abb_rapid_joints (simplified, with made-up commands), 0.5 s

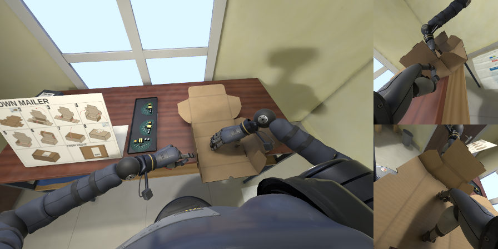R joints -15 58 -1 120 87 -70 -61, 337 -275 835, 2 2 -100, 17 99 3, 96, tips 15 -13 122, 21 106 124, 4 107 125, -12 107 122, -28 104 102. L joints 34 41 -77 123 46 -27 -2, 318 -52 851, 6 -44 -90, -21 87 -44, 0, tips 33 -78 94, 28 -108 122, 5 -40 64, -10 -37 59, -22 -38 54. Torso joints 706. Base. Head -16 54. Camera 116 -19 1408, 57 -16 -81, -28 -96 0
T_ROB_R: MoveAbsJ [-14.5,57.5,-1.1,119.5,86.9,-69.7,-61.2], v10, fine, tool0;
T_ROB_R: g_MoveTo 96.0;
T_ROB_R: Set_thumb [15.3,-12.5,121.9];
T_ROB_R: Set_index [21.1,105.8,124.1];
T_ROB_R: Set_middle [4.1,106.7,124.7];
T_ROB_R: Set_ring [-12.4,106.7,121.8];
T_ROB_R: Set_little [-28.1,104.5,102.1];
T_ROB_L: MoveAbsJ [33.7,40.8,-76.7,123.2,45.6,-27.5,-1.5], v10, fine, tool0;
T_ROB_L: g_MoveTo 0.0;
T_ROB_L: Set_thumb [33.0,-78.1,94.3];
T_ROB_L: Set_index [27.8,-107.9,122.3];
T_ROB_L: Set_middle [5.3,-40.2,63.8];
T_ROB_L: Set_ring [-10.1,-37.5,58.6];
T_ROB_L: Set_little [-22.2,-37.8,54.5];
Set_torso [705.8];
Set_base [0.0,0.0,0.0];
Set_head [-16.1,54.1];

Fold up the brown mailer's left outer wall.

T_ROB_R: MoveAbsJ [-13.1,56.8,-4.0,118.3,84.3,-69.8,-60.0], v30, fine, tool0;
T_ROB_R: Set_thumb [17.1,-8.0,122.6];
T_ROB_R: Set_index [21.7,106.4,123.8];
T_ROB_R: Set_middle [0.1,110.7,126.7];
T_ROB_R: Set_ring [-12.4,106.9,121.8];
T_ROB_R: Set_little [-28.0,104.8,102.0];
T_ROB_L: MoveAbsJ [50.1,30.6,-85.8,112.9,67.2,-31.4,-14.3], v150, fine, tool0;
T_ROB_L: Set_index [28.6,-113.3,120.1];
T_ROB_L: Set_middle [5.3,-40.2,63.6];
T_ROB_L: Set_ring [-10.1,-37.5,58.5];
T_ROB_L: Set_little [-22.2,-37.1,54.4];
Set_torso [704.6];
Set_base [0.0,0.1,0.0];
